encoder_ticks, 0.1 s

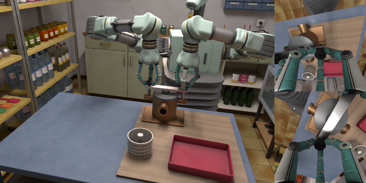R joints 124 54 -98 119 -102 116 -143, 386 -247 1057, 1 4 -100, 99 -17 0, 27, tips 0 -23 147, 19 11 146, -17 10 146. L joints 107 -1 -79 89 -115 123 153, 405 -100 1056, -1 -3 -100, -21 98 -3, 27, tips 0 21 146, 18 -10 145, -20 -10 146. Torso joints 295. Base. Camera 1276 -262 1446, -90 -4 -44, -5 100 3
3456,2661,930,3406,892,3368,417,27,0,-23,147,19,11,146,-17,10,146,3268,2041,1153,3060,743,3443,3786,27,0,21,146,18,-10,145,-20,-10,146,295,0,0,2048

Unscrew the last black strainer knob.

3466,2656,921,3401,899,3367,246,12,0,2,134,-6,-8,128,8,-6,128,3254,2039,1179,3060,707,3474,3944,12,0,0,135,-8,1,130,7,7,128,295,0,0,2048
